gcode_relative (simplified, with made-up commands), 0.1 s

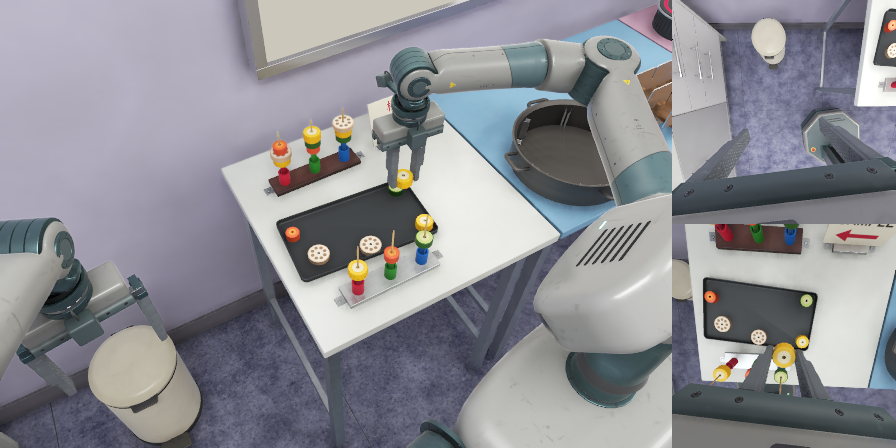R 589 -216 188, 1 -1 -100, -23 -97 0, 41. L 496 415 295, 0 0 -100, 0 -100 0, 128. Base. Camera 20 338 1014, 52 -35 -78, -59 -81 -3

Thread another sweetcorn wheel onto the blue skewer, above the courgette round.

T1 G91 G1 X-20.9 Y3.4 Z1.1 A0.0 B0.0 C0.0 S30.5
